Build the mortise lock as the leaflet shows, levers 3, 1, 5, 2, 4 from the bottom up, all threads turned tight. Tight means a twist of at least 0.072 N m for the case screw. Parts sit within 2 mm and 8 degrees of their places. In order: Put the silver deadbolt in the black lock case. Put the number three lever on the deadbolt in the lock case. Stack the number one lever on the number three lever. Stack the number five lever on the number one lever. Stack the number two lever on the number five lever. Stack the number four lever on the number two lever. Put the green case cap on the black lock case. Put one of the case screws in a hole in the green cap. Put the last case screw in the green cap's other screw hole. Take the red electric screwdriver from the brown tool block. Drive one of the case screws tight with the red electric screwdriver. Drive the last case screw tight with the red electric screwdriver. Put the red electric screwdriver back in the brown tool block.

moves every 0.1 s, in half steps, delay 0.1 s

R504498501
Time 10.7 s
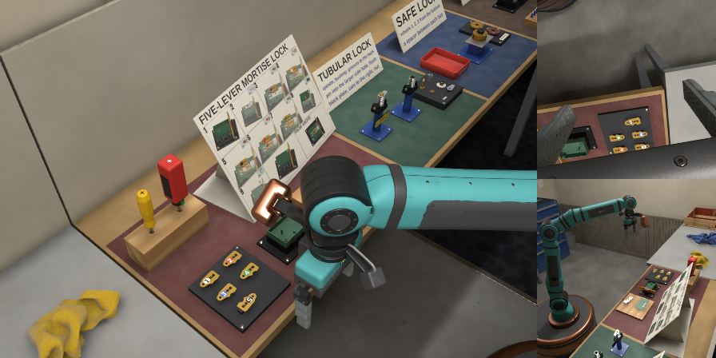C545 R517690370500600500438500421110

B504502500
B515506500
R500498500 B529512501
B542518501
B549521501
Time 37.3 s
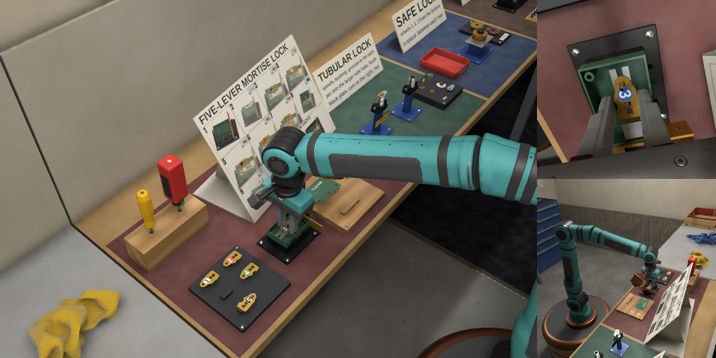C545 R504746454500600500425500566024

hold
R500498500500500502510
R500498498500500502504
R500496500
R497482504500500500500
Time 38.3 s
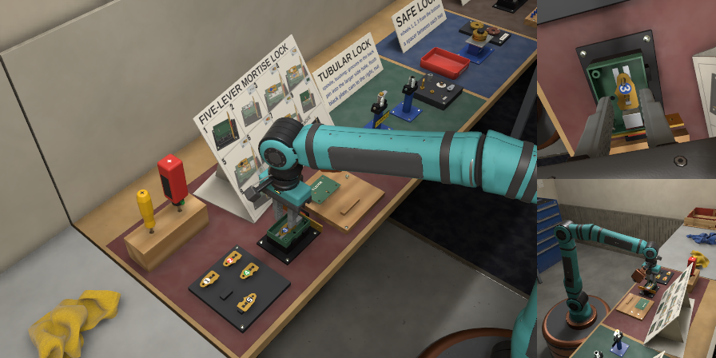C545 R501737451500600500425500566028

R421492442
R406498431
R398500423
R394502421
R394504421
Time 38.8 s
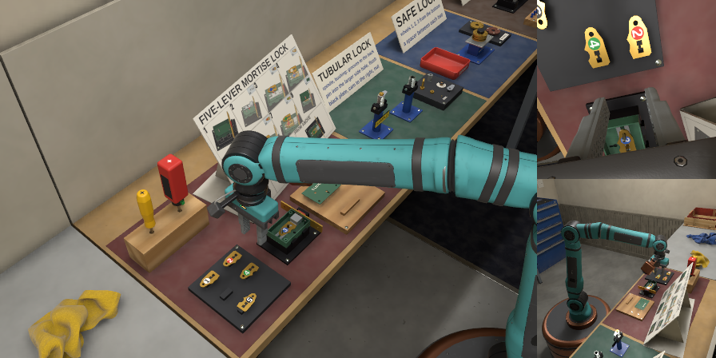C545 R482736438500600500425500566038

R397506425
R414516436
R434526450
R461534469
R480534484
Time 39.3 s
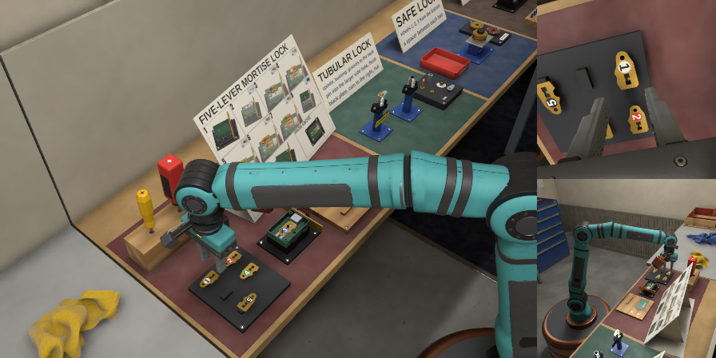C545 R461741423500600500425500566038

R495522495
hold
hold
hold
R504510501
R504520501
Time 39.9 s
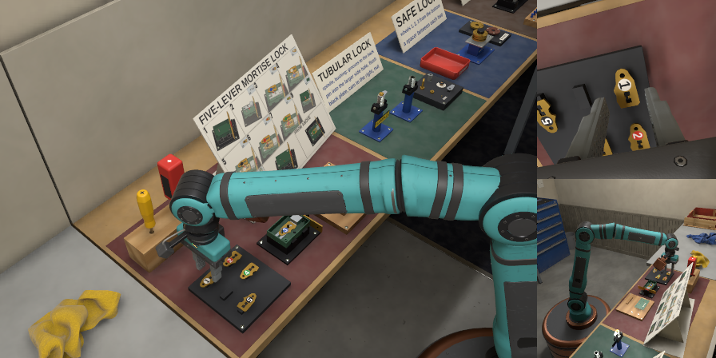C545 R460744422500600500425500566038

R504526501500500498500
R502522500
R502514500
R502508500
hold
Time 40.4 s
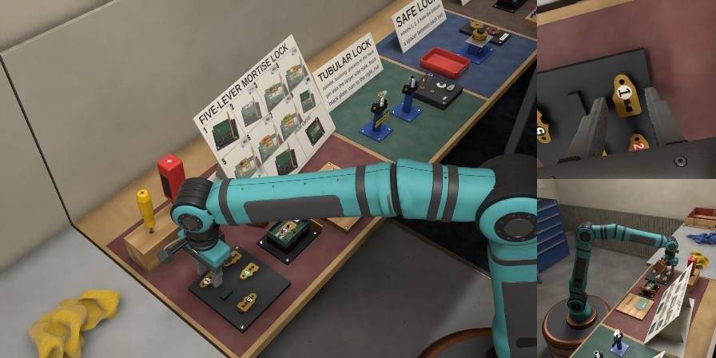C545 R460750422501600500425500566038

hold
R502498498500500502481
hold
R504496501
hold
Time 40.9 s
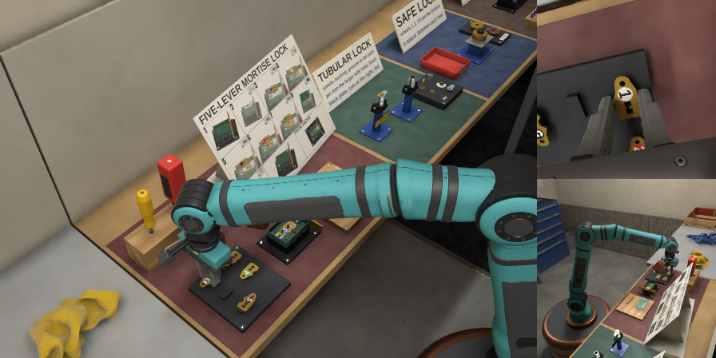C545 R461750422500600500425500566024

R502494500
R502480500500500500494
R502464500
R506446501
R511440506
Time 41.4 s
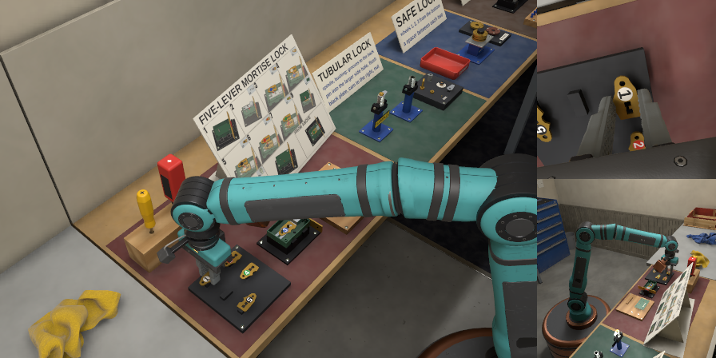C545 R461748422500600500425500566024

R528446517
R545460532
R570476551
R588488564
R601496572
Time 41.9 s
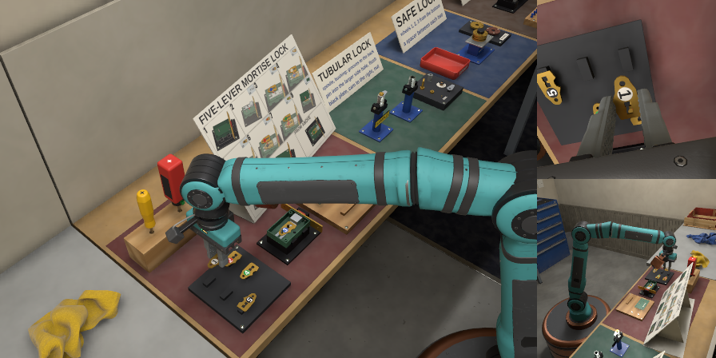C545 R469738429500600500425500566024

R607498575
R607498575
R605500573
R599502570
R591504562
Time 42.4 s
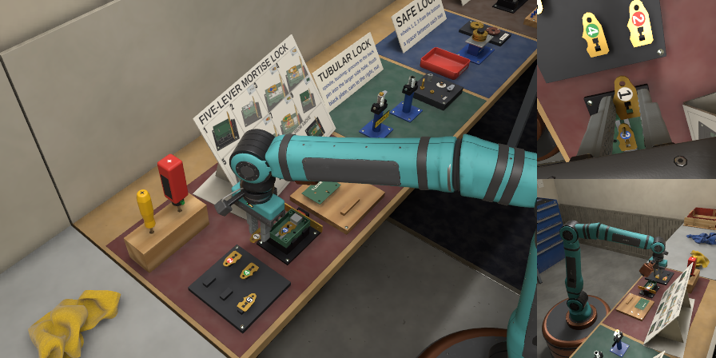C545 R492738446499600499425500566024

R567508546
R544512530
R520510514
hold
R504500501
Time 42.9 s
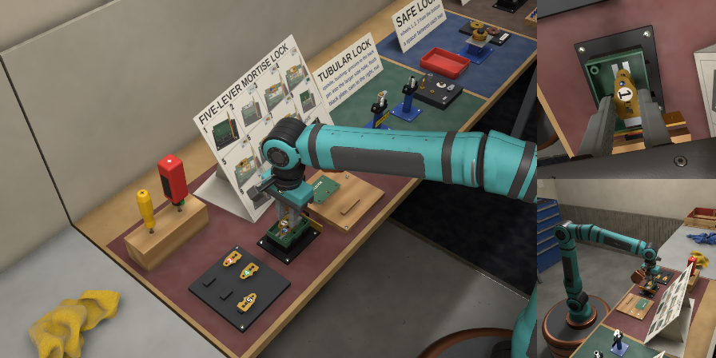C545 R504740454500600500425500566024

hold
hold
hold
R500502498
R500506498
R500510498
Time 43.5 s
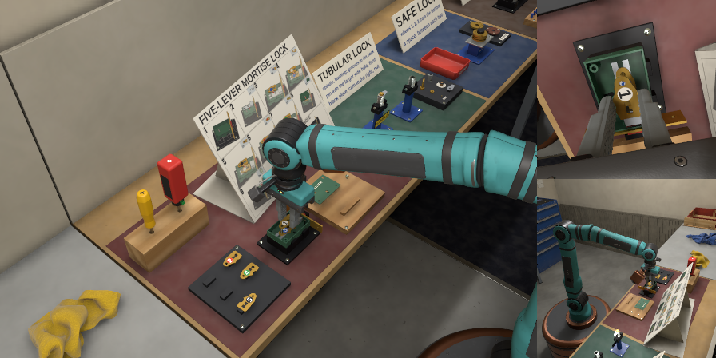C545 R504741454500600500425500566024

R500508500
R502508500
R502508500
R502510500
R502510500
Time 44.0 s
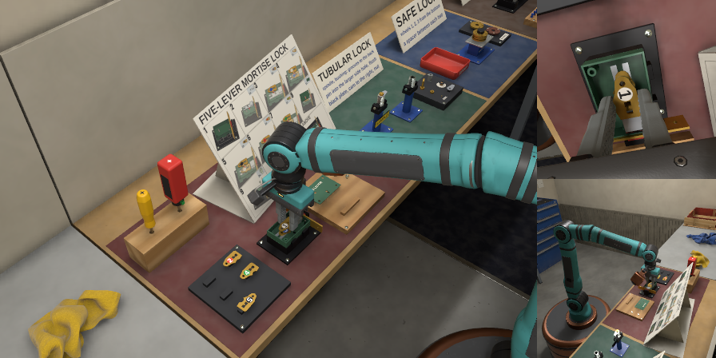C545 R504743454500600500425500566024

R502508498
R502508498
hold
hold
hold
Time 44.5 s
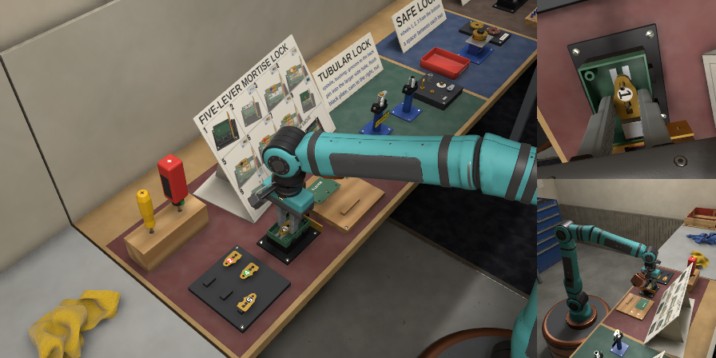C545 R504746454500600500425500566024

R502498500500500500510
R502498500500500500503
R502496500
R497482504
R500464498
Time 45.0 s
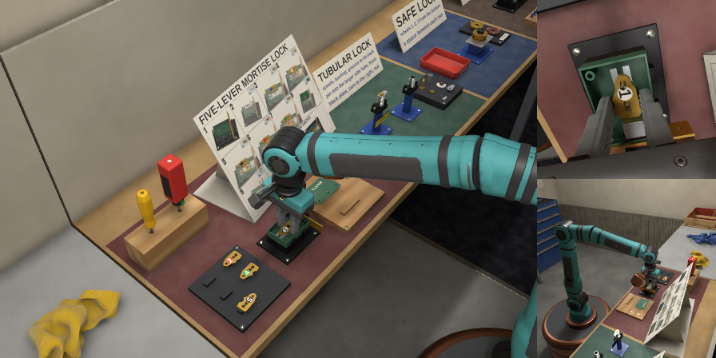C545 R504746454500600500425501566027

R496448487
R490446476
R480460454500498500500
R469478432500498500511
R457492409500496500500
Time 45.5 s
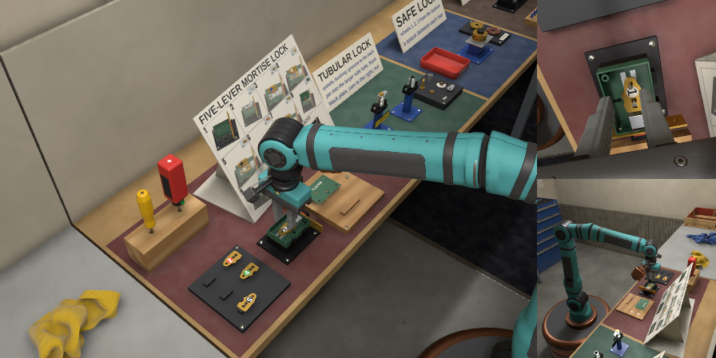C545 R500736447500600500424500565035

R449500394
R445502385500496500500
R443502383
R445502383500496502500
R446506387498496502500
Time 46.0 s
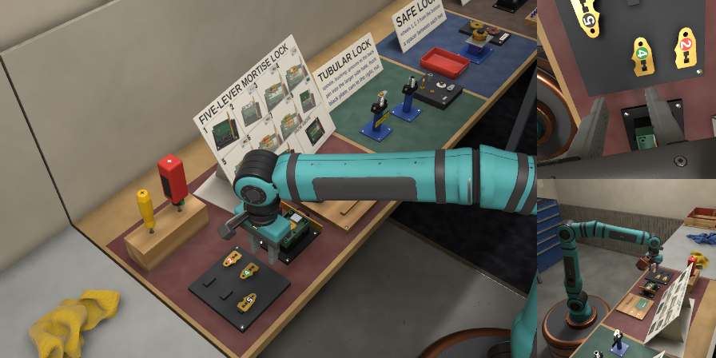C545 R489737425501600501423500564038

R456516405
R464528427498498500500
R480536454
R490536474
R499524492
